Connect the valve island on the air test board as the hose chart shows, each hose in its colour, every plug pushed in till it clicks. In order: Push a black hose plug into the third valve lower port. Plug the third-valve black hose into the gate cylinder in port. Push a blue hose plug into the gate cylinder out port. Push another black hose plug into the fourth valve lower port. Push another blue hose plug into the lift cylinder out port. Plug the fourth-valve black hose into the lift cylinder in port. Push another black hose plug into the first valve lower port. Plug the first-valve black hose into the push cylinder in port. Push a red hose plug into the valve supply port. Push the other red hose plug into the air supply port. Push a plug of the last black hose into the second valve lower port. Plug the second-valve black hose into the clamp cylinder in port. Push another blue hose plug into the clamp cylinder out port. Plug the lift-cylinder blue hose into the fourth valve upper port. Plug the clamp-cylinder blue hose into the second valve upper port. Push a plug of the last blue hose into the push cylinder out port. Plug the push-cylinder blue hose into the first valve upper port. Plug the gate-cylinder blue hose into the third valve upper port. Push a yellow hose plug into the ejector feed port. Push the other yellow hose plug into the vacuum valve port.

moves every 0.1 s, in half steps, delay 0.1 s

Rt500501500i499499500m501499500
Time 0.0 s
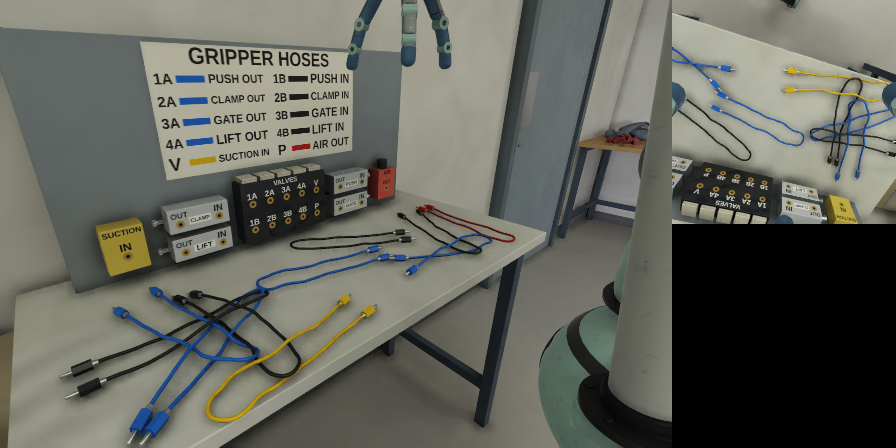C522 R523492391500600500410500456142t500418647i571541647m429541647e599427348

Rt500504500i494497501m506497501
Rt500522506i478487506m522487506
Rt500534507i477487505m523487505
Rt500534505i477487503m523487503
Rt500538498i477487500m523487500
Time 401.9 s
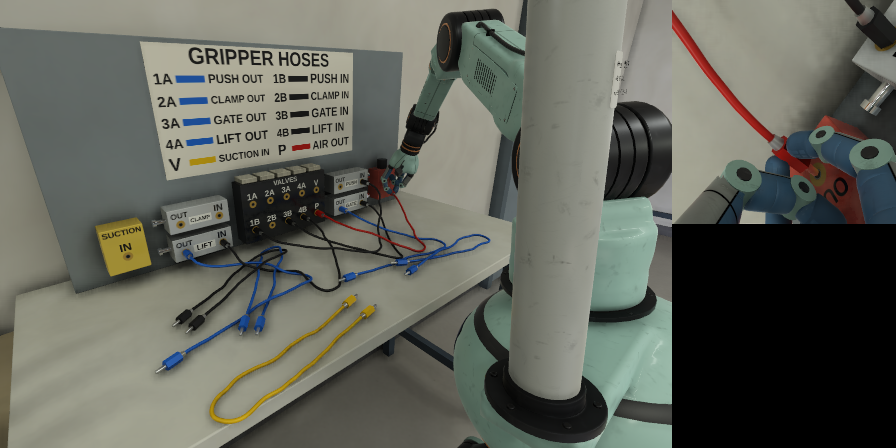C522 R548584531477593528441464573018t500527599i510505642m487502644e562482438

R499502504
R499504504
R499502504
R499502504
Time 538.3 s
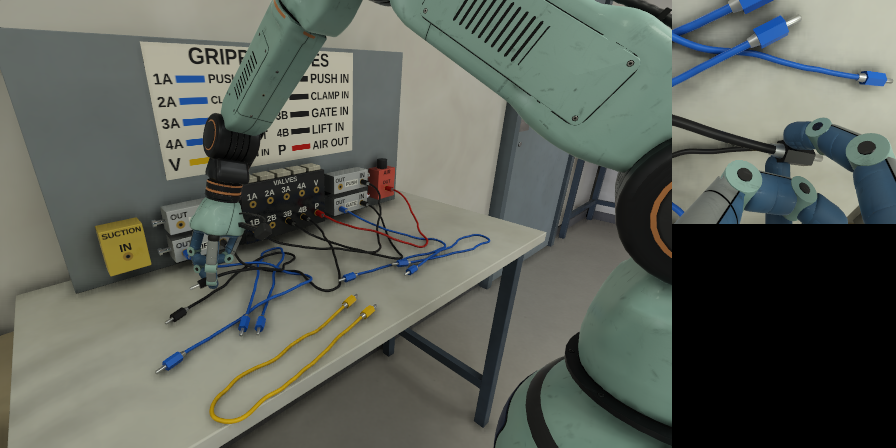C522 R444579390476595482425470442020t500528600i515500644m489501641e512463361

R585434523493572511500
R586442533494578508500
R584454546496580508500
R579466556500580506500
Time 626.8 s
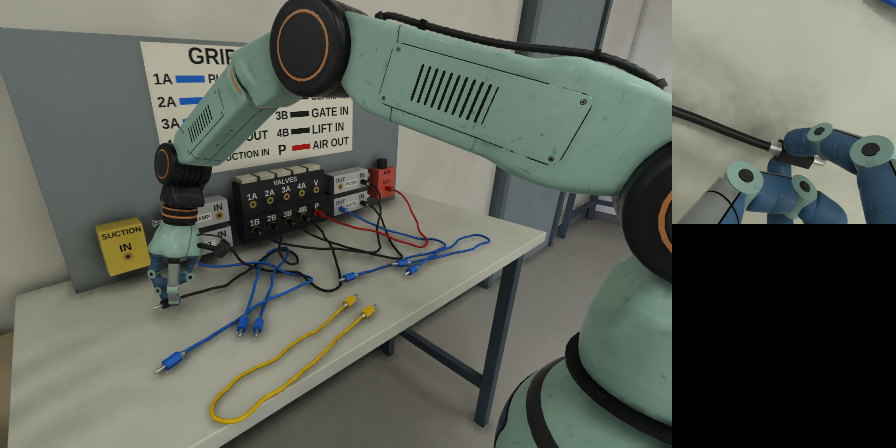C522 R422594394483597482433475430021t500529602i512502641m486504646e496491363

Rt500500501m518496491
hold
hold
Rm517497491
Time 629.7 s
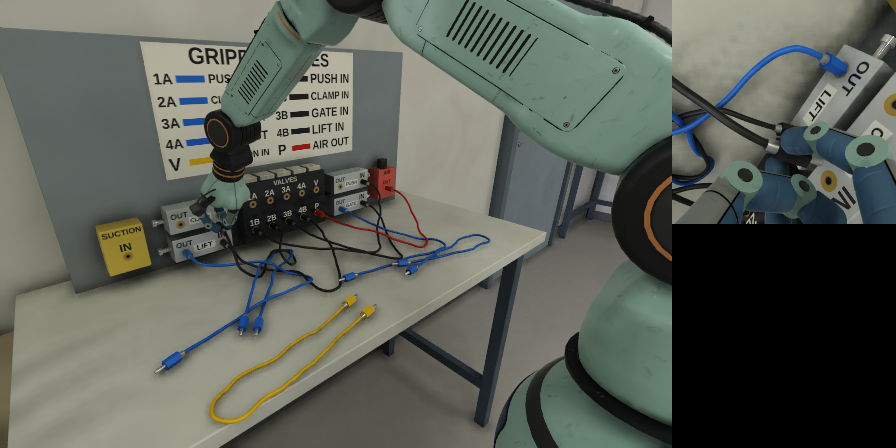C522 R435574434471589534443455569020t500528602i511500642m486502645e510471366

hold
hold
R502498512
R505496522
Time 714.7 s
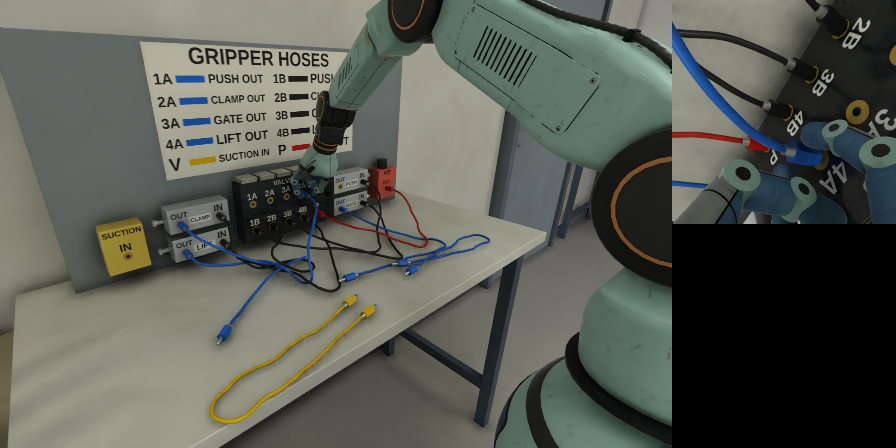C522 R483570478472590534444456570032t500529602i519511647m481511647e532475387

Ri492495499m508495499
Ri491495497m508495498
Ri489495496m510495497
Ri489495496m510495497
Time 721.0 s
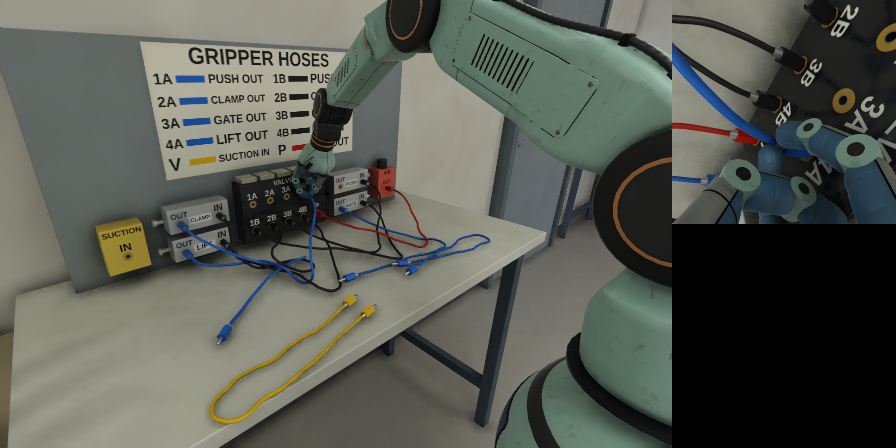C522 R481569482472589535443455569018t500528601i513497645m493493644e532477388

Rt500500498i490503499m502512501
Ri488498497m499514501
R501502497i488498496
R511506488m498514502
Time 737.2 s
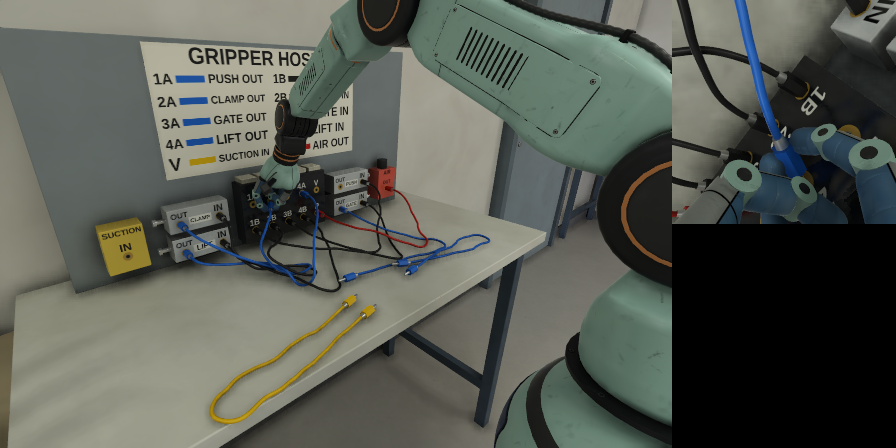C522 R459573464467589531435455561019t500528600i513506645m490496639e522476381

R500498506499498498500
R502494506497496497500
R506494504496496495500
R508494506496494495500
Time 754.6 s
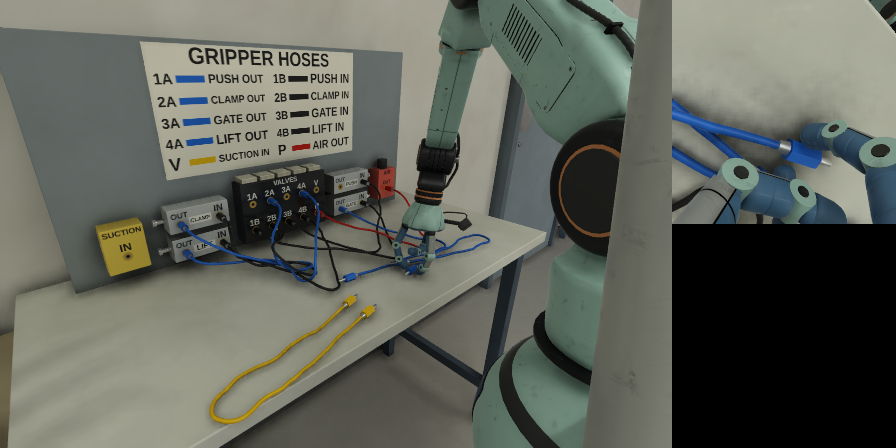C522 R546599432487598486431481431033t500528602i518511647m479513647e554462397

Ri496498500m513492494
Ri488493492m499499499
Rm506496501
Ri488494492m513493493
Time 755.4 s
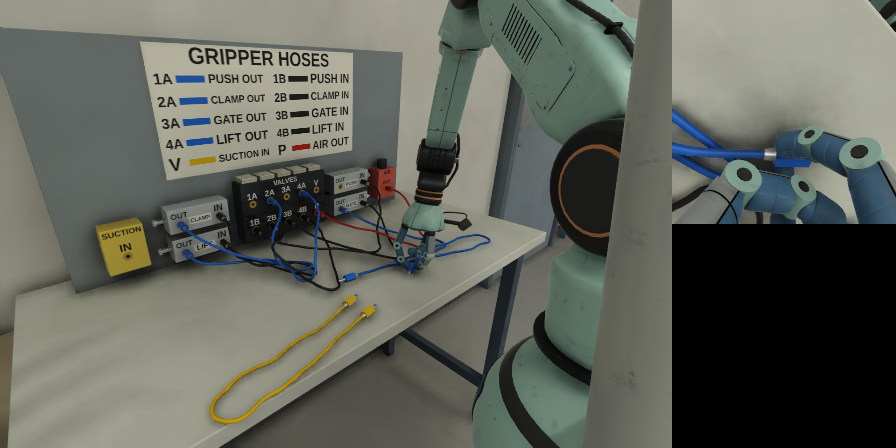C522 R546599432486598486431481431020t500528602i508498641m484508646e554462397

Ri490504496
hold
Rt500500501m509495496
Ri491503497
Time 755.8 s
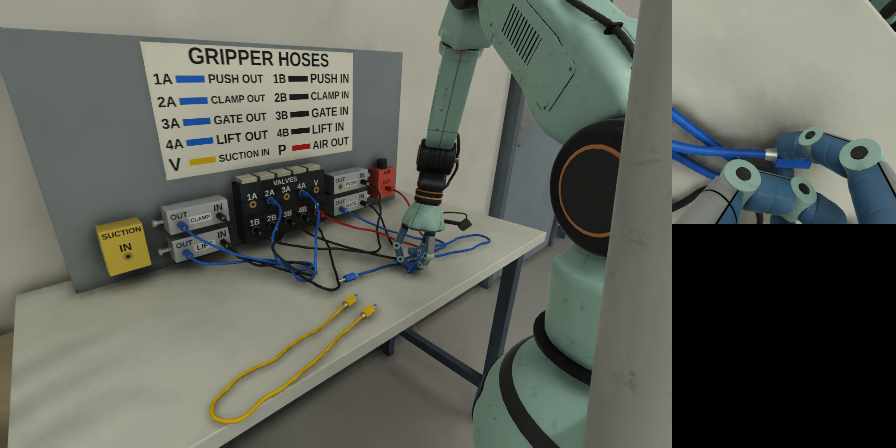C522 R546599432487598486431481431020t500528601i507499641m483508645e554462397

Ri508505502m501500500
Rt500499498i506503500
Rt500499497i506503500
Ri506503499m500500499
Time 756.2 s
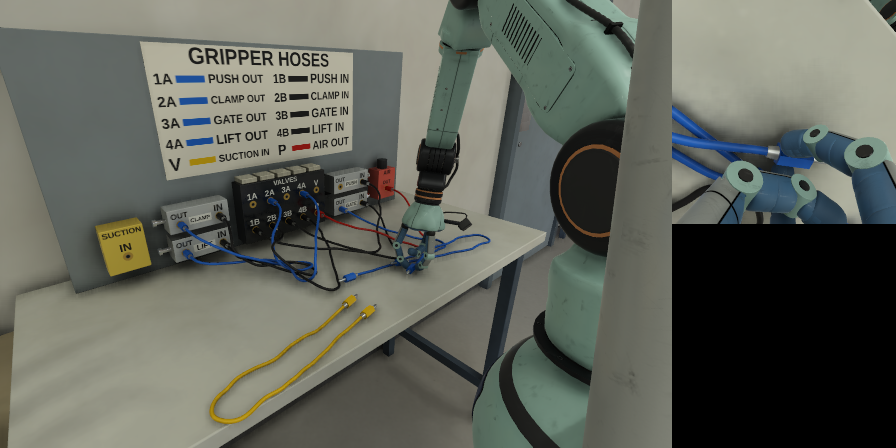C522 R546599432487598486431481431023t500528602i511502642m483509645e554462397

Ri509505502
Ri506504502m499500500
Ri502503503m500500501
Rt500501501i498502503m500501502
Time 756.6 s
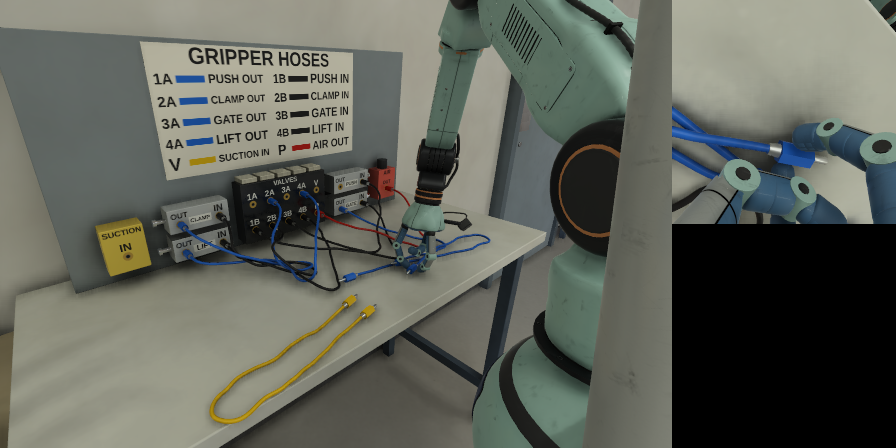C522 R546599432487598486431481431028t500527599i519506642m483508644e554462397

Rt500501502
Rt500501502i498502502
Rt500500502
Rt500500501m501501501
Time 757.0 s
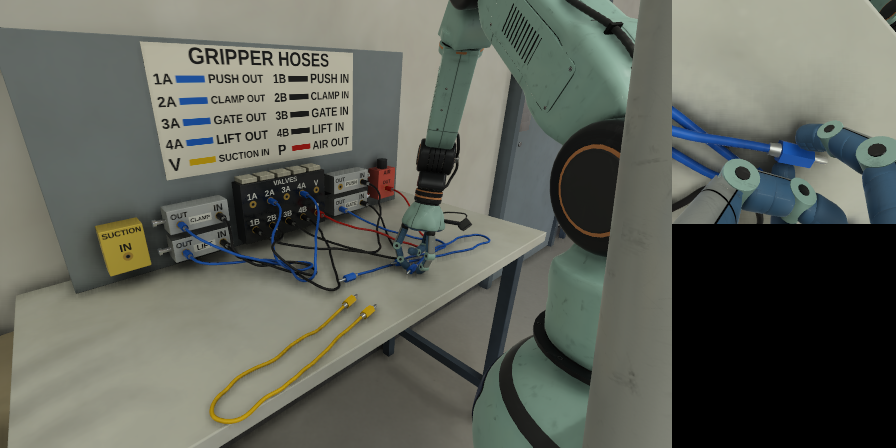C522 R546599432487598486431481431029t500528602i517509646m483509646e554462397

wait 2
R500502500
R500504500m500501500
hold
R501504497m499501500
Rm498501500
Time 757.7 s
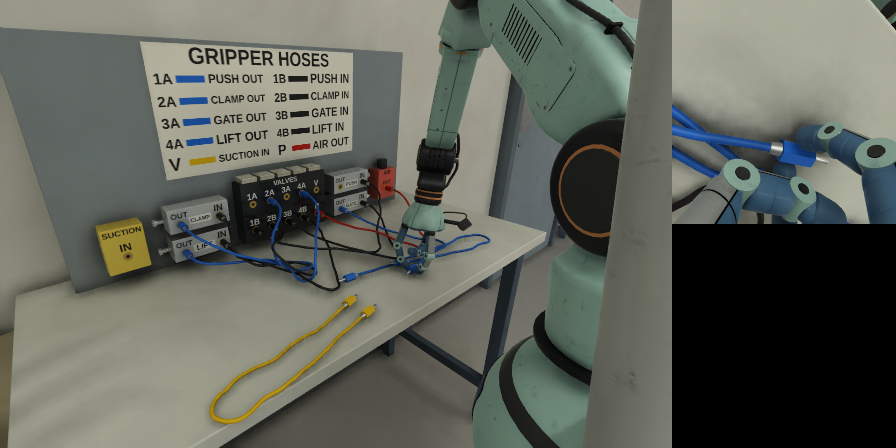C522 R546599432486598487431481431028t500528602i517509646m484510646e554462397

hold
Ri494496500m501500500
Ri487492493m512493495
Ri488493493
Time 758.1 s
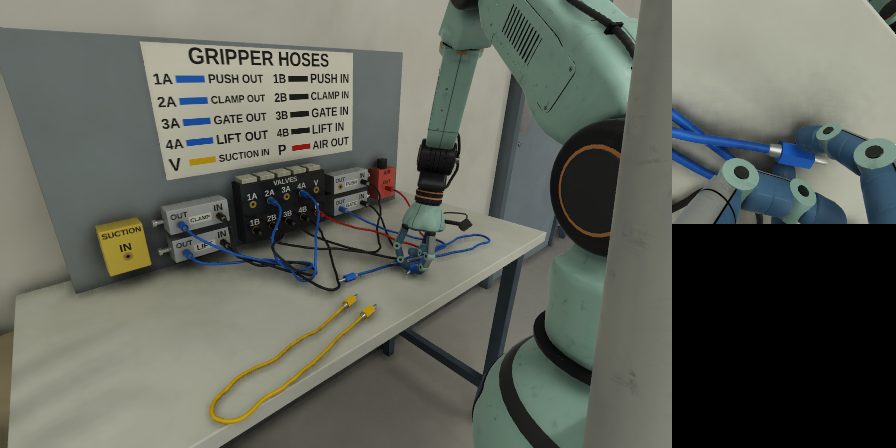C522 R546599432486598486431481431027t500528602i515508646m483510646e554462397

Ri491496494m510495496
Ri492500496m508498497
Ri493501497
hold
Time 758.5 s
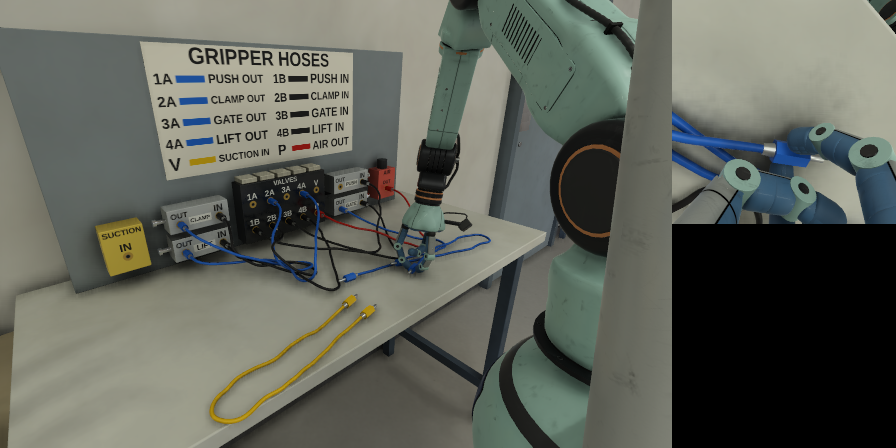C522 R546599432486598486431481431022t500528602i513504644m485506645e554462397

Rt500500498
Rt500499497
hold
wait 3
R500494500
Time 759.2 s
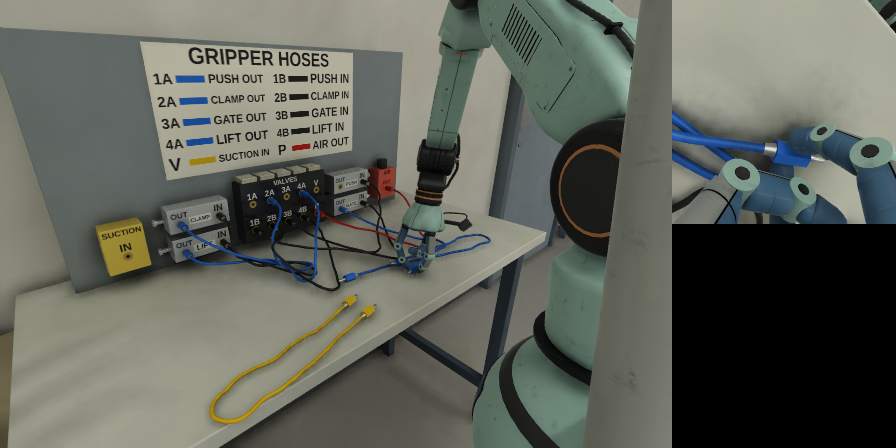C522 R546599432486598486431481431022t500527599i513505644m486506645e554462397

R500486500
R500476500t500501503
R500472500
R500480500t500500499
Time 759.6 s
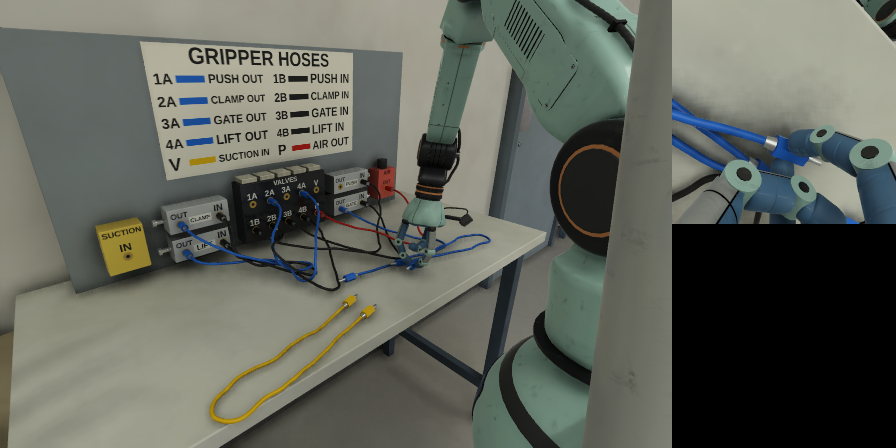C522 R546595432487598487430481431020t500528601i511506644m487506645e554460396

Ri494499497m505500498
hold
Ri494498497
R500502500
R500512500
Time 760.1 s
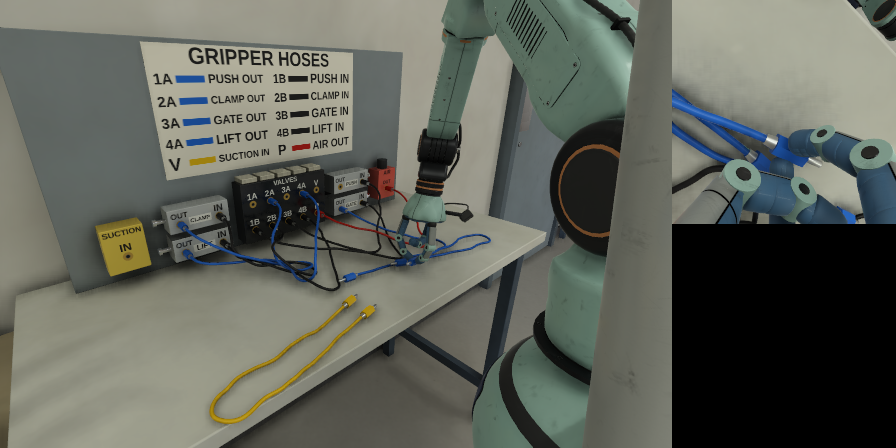C522 R546594432487598486431481431020t500528599i511506644m487505644e554459394

R500522500
R500522500
R500518500
R500510500
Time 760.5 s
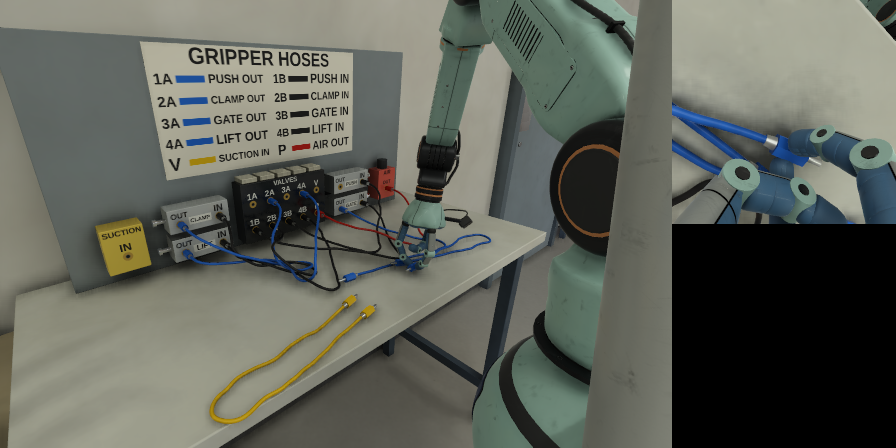C522 R546598432487598486431481431020t500527599i512506644m487505644e554461396

hold
hold
Ri506504499m494504499
hold
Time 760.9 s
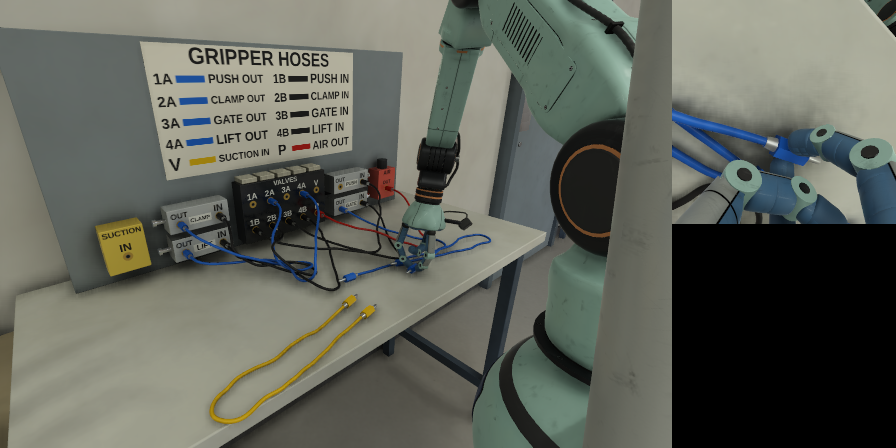C522 R546599432487598486431481431020t500527599i512505643m488505644e554462397

Ri506503499m494503499
Rt500500501i508505501m492505501
Ri504503503m496503503
Rt500501502i502502503m499502503
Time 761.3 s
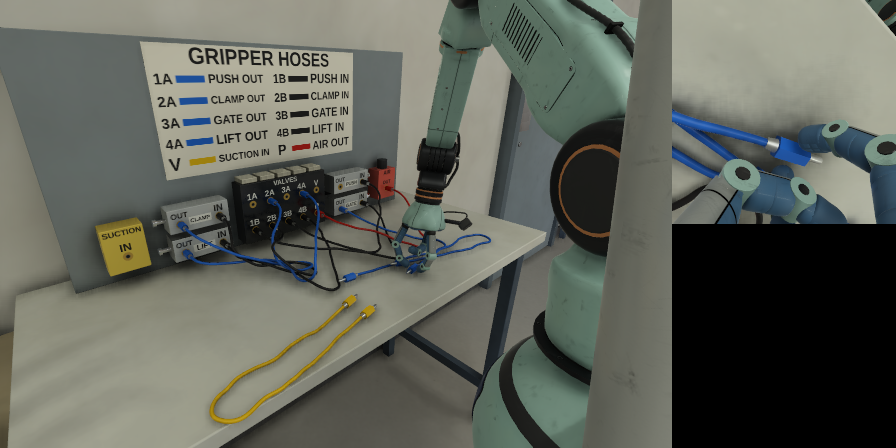C522 R546599432487598486431481431032t500528600i520510643m480510643e554462397

Rt500501502
Rt500501502i499500502
Rt500500501
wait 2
R503500503
R506502506
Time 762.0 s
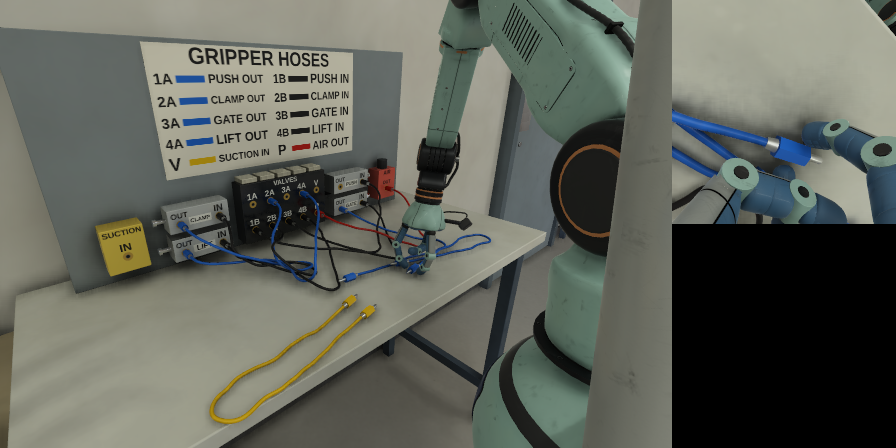C522 R546599432487598486431481431034t500528602i520512647m480511646e554462397

R507502508
R507502508
Rm500500501
hold
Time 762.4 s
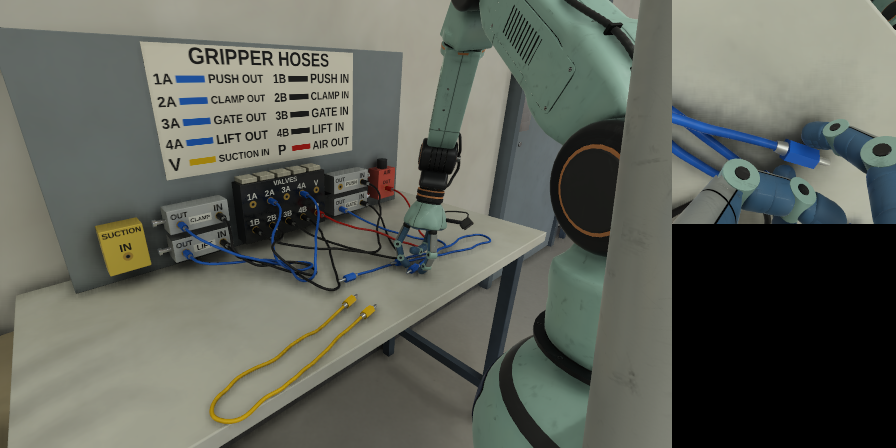C522 R547599433487598486431481431034t500528602i520511647m480512646e555463398

Rm500499501
Rm500499501
Ri493496500m498500500
Ri487492494
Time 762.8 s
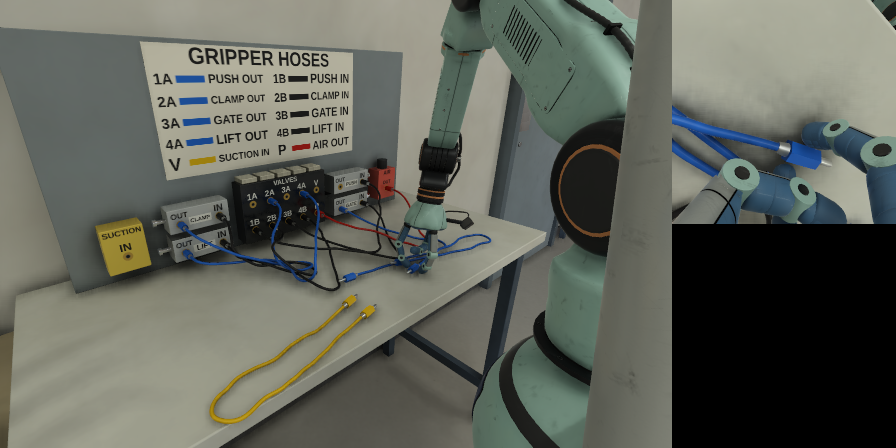C522 R547599434487598486431481431033t500528602i520512647m481512647e555463398

Ri487492493m506496501
Ri492495499m510494498
Ri488493492
Ri487494491
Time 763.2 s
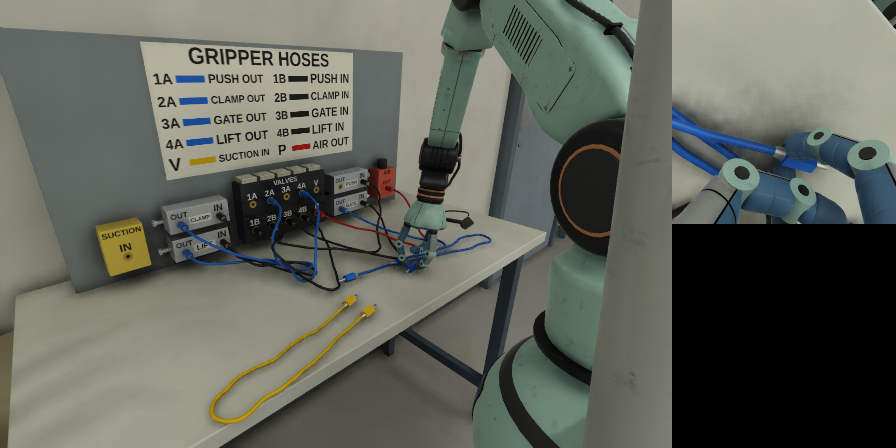C522 R547599434486598487431481431023t500528602i509504643m482511648e555463398

Ri488496492
Ri490501495
Ri492504498
Rt500500499i493505498m508494496
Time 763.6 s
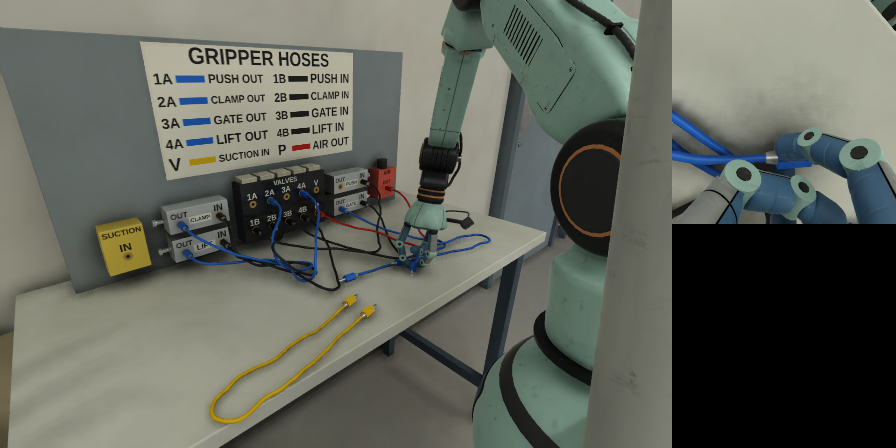C522 R547599433486598486431481431020t500528602i506498640m482510648e555463398

Ri493505498
Rt500500501i493504498m508493496
hold
hold
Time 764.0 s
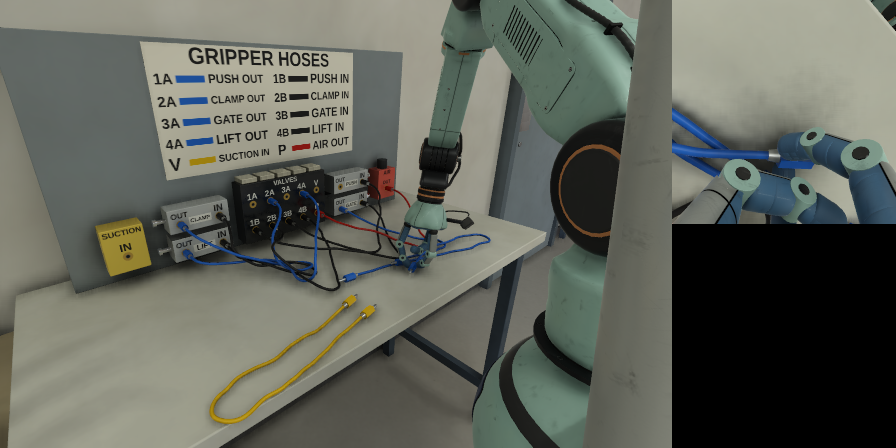C522 R547599433486598486431481431021t500528602i507500641m482510648e555463398

Rt500499497i508505502m498501500
Ri506503499m496502500
Ri506503499m495503500
Rt500500499i506503499m494504501
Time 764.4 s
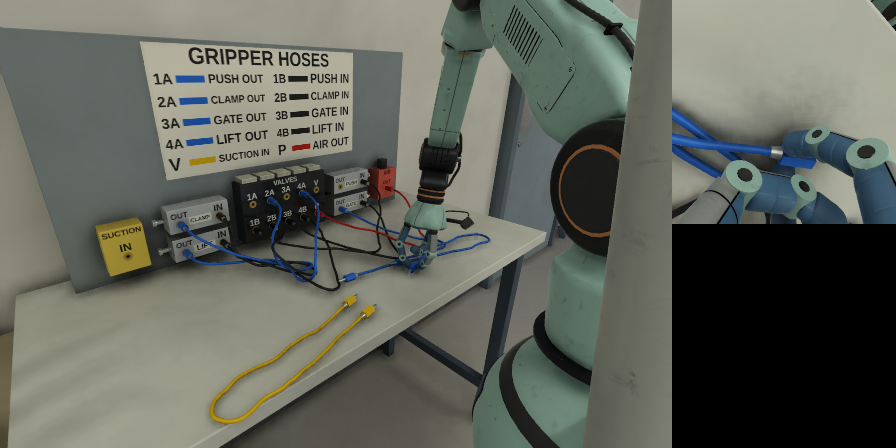C522 R547599433486598486431481431024t500528600i511503642m482510647e555463398

Ri509505502m494503502
Ri509505502m496502502
Rt500500501m498500502
Rt500500502i503502501m501497502
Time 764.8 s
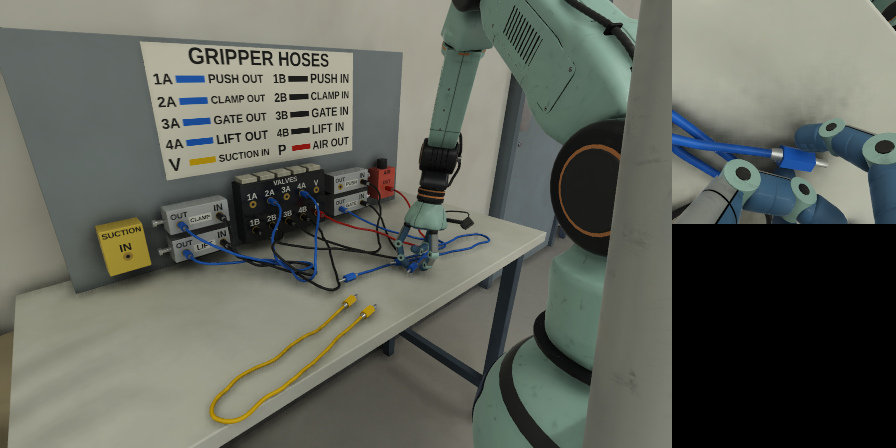C522 R547599434486598486431481431033t500528599i519508642m478513648e555463398

Rt500501502m503496501
Rt500501502m505494500
Rm505493498
Rm506493497
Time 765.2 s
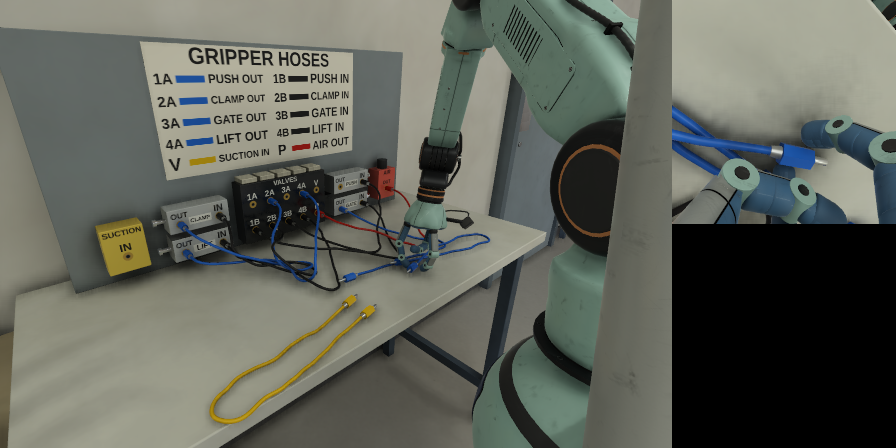C522 R547599434486598487431481431034t500528602i522509643m480511649e555462398

Rm504494496
Rm500498497
Rm496503499
Rm495506501
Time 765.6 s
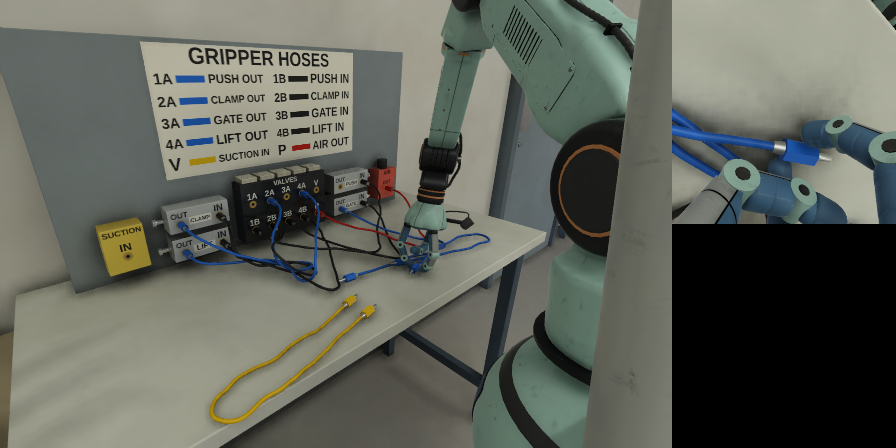C522 R547599434486598486431481431030t500529602i522509643m485505645e555463398

R500496500i499501502m496505502
R500494500500498500500m498503502
R501496504498488501500
R500500506498476501500i499500501
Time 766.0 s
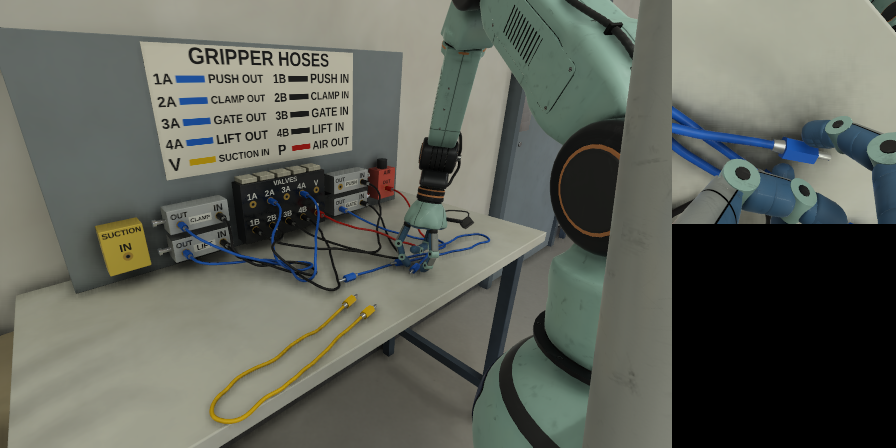C522 R547598434487598486431481430034t500529602i522510645m480510647e555462397

R500502506498480501500i499501501
Ri498501501
R500500500500498500500
hold
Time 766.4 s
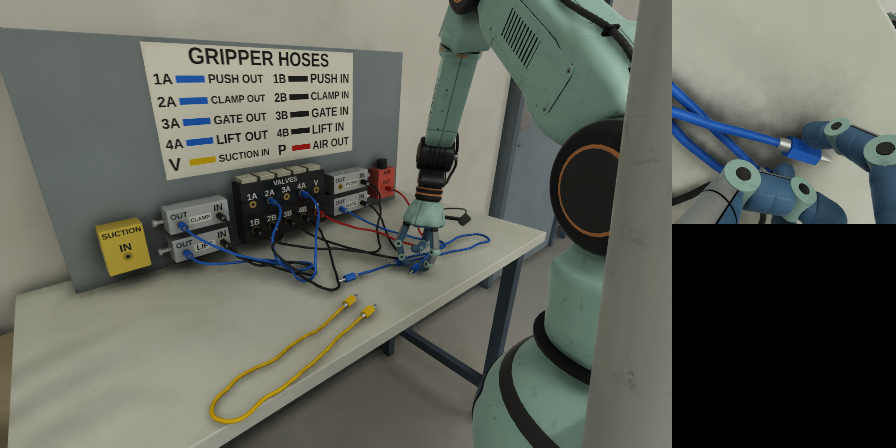C522 R547598434488598483440479423034t500529602i521511646m480511647e555464398

Rm500500499
R502500499502500499500
R504502499504498499500
R504502499
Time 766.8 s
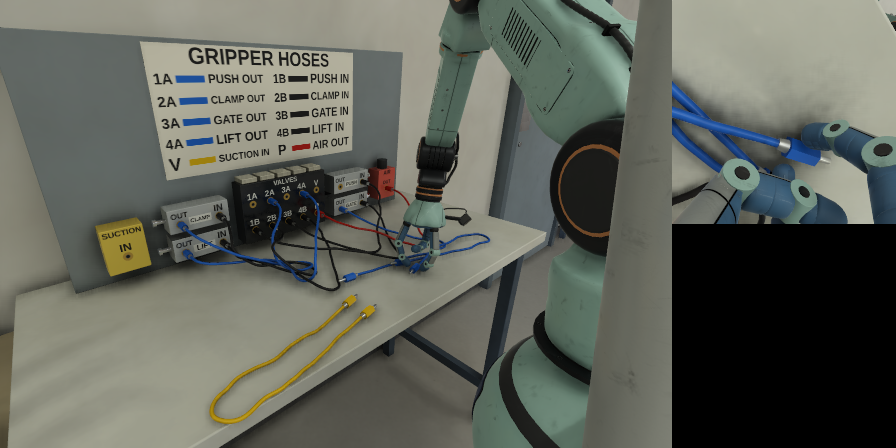C522 R548598434488598484441481422033t500529602i520511646m480511646e554463398

hold
hold
Ri495497500m505498500
Ri489494496m511494496
Ri487492493m513493493
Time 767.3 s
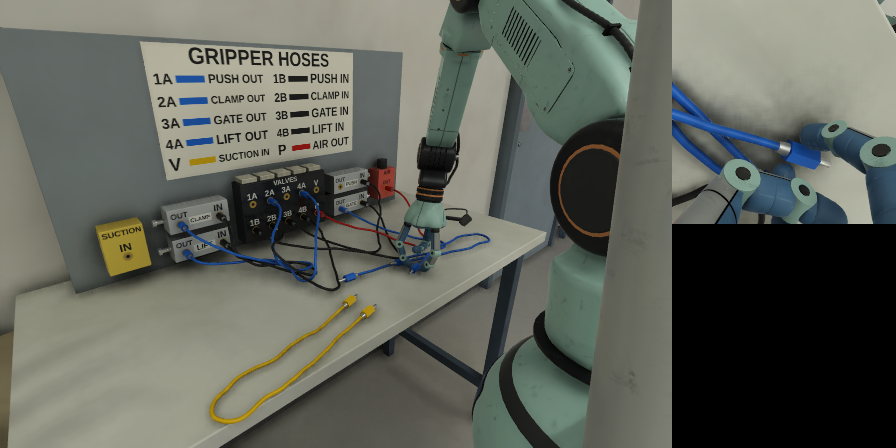C522 R548599434489598485441481421030t500529602i517510646m482510646e555463398

Ri487492493m513493493
Ri487493492m513493492
Ri486496492m514495492
Rm514498492
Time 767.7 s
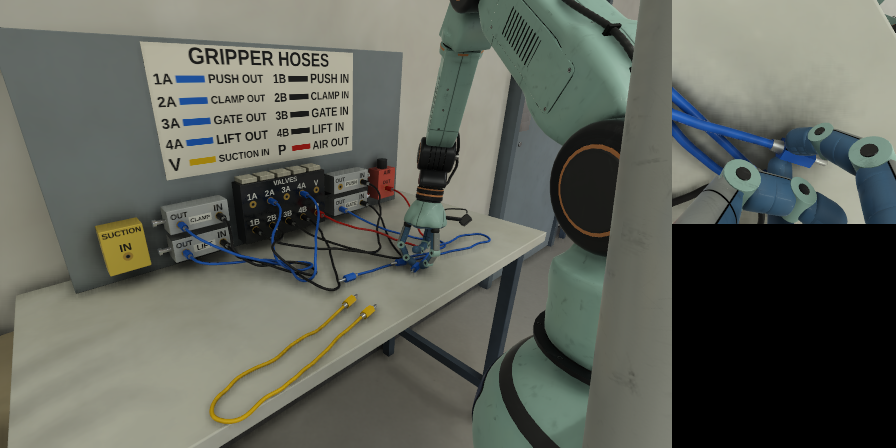C522 R548599434489598485441481421019t500529602i512503643m488503642e555463398

hold
hold
Rt500499498m514499493
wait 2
R508476506495510504500
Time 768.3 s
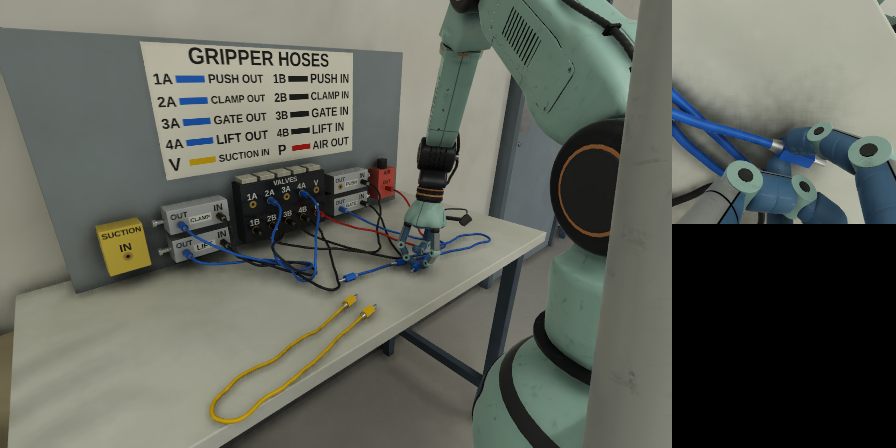C522 R548599434489598485441481421019t500528601i512502642m488503642e555463398

R517454513490524508500
R530448526486544515500
R542452539483562520500
R552444557487572517500
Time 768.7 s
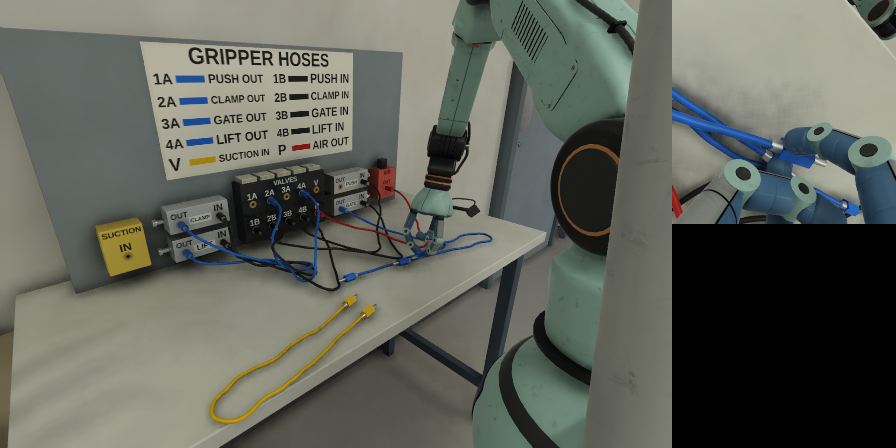C522 R551591437479596482429473435019t500528600i512502642m488503642e560461397

R555434571492574513500
R539432582497572509500
R517436591499568509500
R487444595499562511500
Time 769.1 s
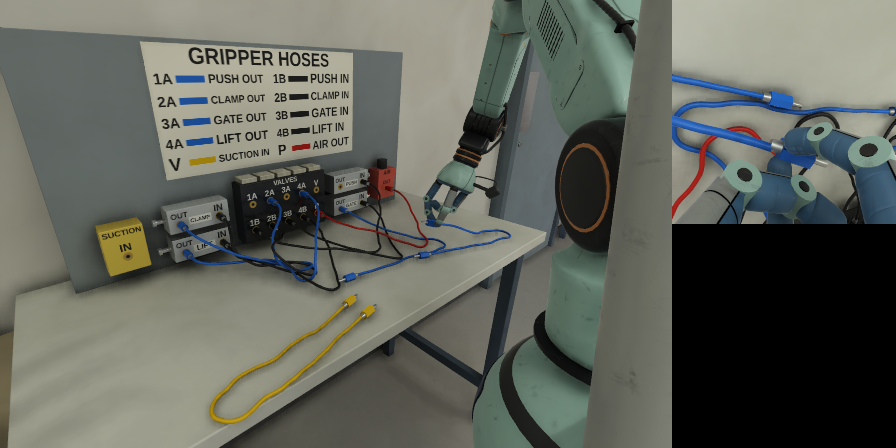C522 R562577452461592493410461484018t500528601i512502642m488503642e571459396

R460454597501558510500
R435470591502552508500
R417484580504546505500
R402498568503540501500
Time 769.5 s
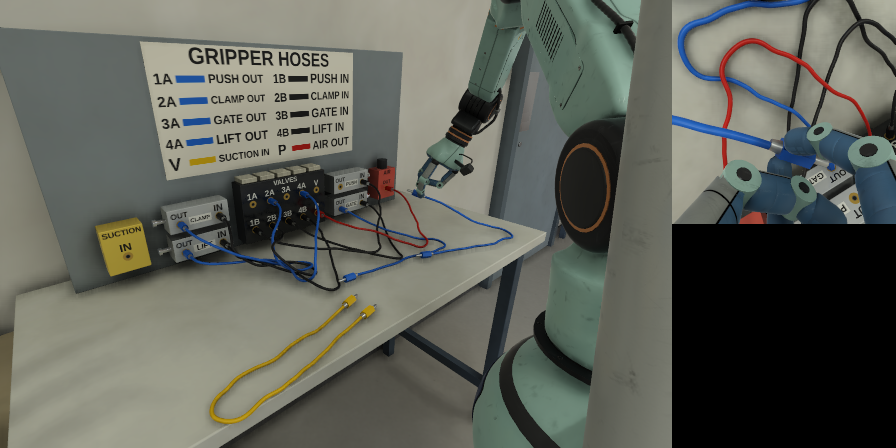C522 R554567474456589511414454523019t500528600i512502642m488503642e569460397

R394510556502534499500
R388520549502532499500
R390526544502532499500
R401526539502530499500
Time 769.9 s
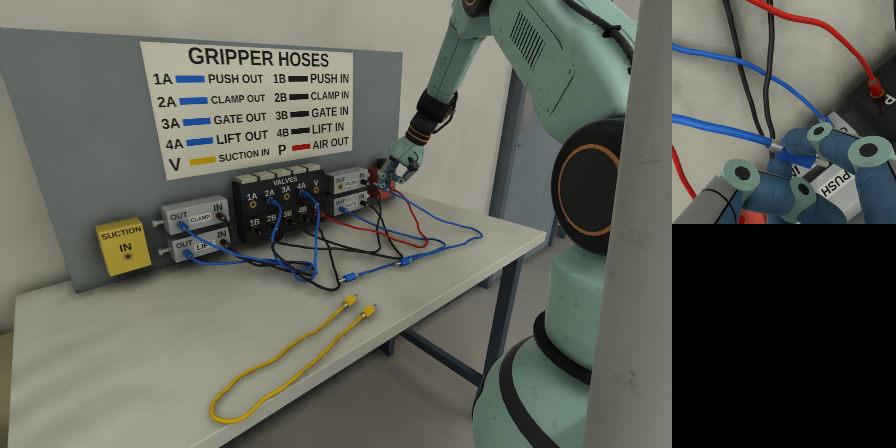C522 R533568488460589523424454546019t500528600i512502642m488503642e558465400

R414526532499526498500
R431524527499520498500
R450518521502514499500
R472510511502508499500
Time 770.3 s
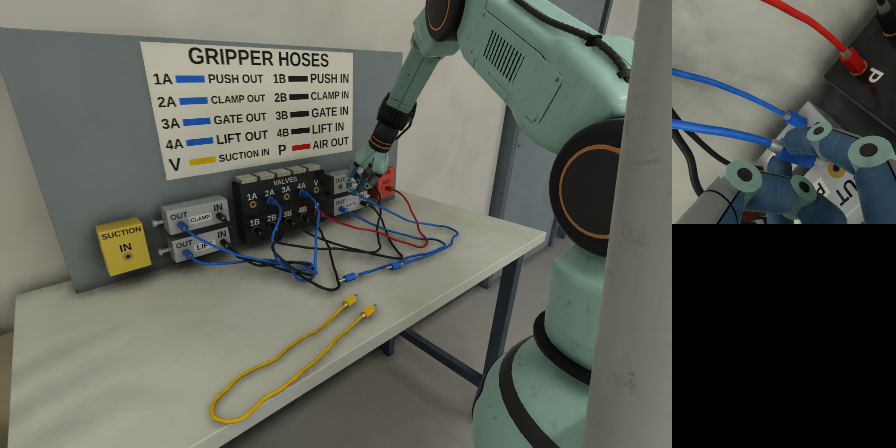C522 R514573496467589530434455561019t500528600i512502642m488503642e548473403

hold
hold
hold
hold
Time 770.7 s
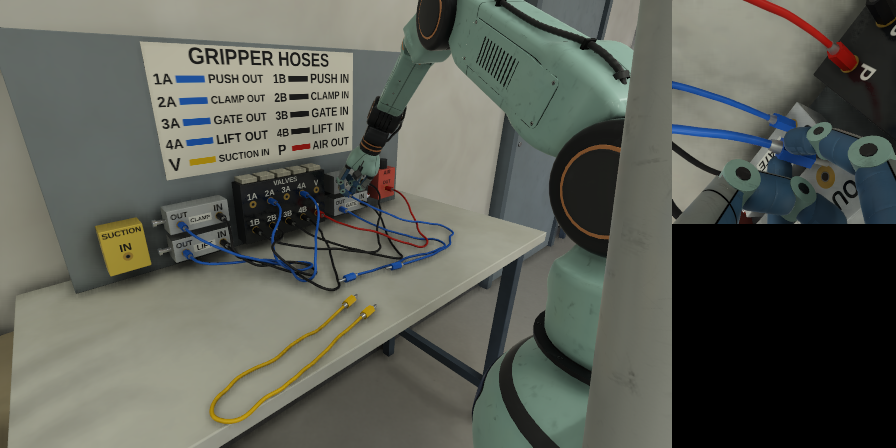C522 R511575497468589532436455563019t500528600i512502642m488503642e545475404

hold
hold
R505500515
R507498527
R504500520
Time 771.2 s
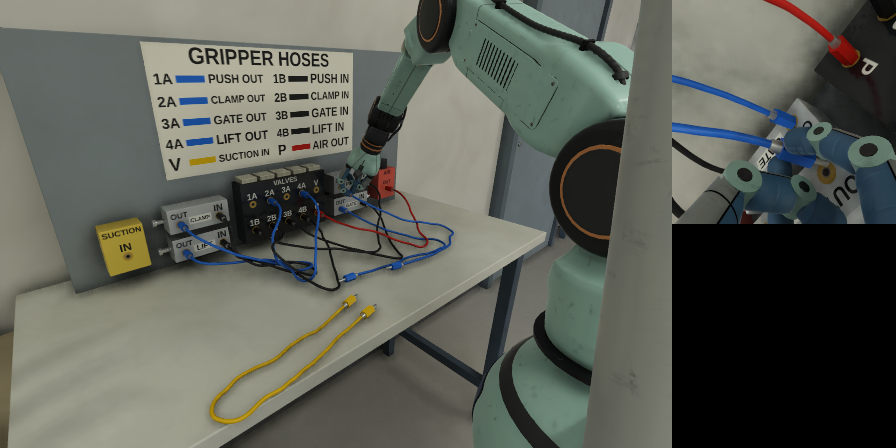C522 R511574500468589532436455562019t500528600i512502642m488503642e546476405

R502500506
hold
hold
R499500503
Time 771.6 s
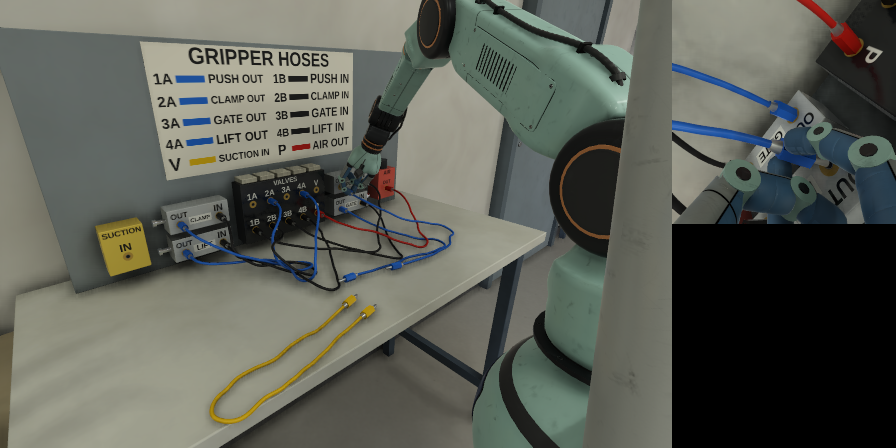C522 R512574501468589532436455562019t500528600i512502642m488503642e546478406

R497502505
R496504508
R496504508
R498502507
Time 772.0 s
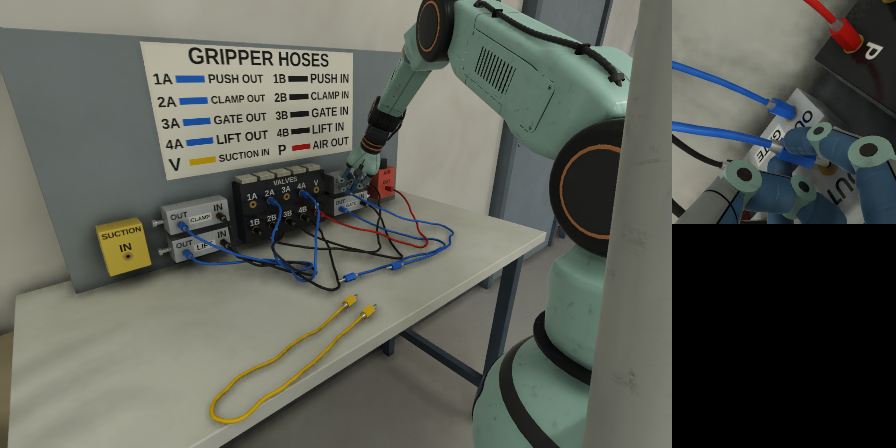C522 R511575502468589532436455562018t500528601i512502642m488503642e546479406

R498502507
hold
R499502503
R499502504
